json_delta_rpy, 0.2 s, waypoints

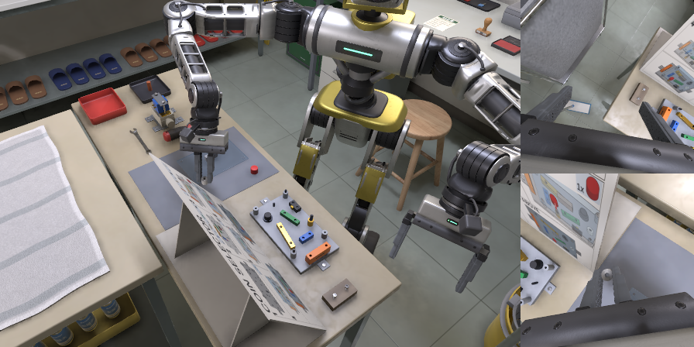R 485 -239 85, 39 16 -91, 36 -93 0, 17. L 551 299 181, 47 -5 -88, -11 -99 0, 110. Base. Camera 1008 202 803, -61 -33 -73, -47 88 0

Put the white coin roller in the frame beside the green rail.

{"right": {"position": {"x": -21.6, "y": 51.8, "z": 3.0}, "rotation": {"roll": 0.1, "pitch": 0.3, "yaw": 0.1}, "grip": 0.00}, "left": {"position": {"x": 0.3, "y": 0.0, "z": 0.3}}, "base": {"forward": -0.1, "left": 0.1, "turn_left": 0.0}}
